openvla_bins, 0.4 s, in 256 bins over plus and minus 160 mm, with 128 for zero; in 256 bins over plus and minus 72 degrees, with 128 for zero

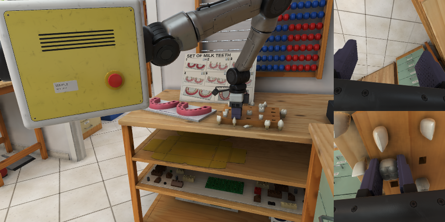R 307 15 1053, 6 94 32, 38 -32 87, 26. L -399 -261 1016, 7 94 32, 93 -17 32, 94. Base. Camera 1196, -6 -94 -32

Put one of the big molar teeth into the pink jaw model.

123 90 118 128 126 127 48 128 128 128 128 128 128 255 128 128 128
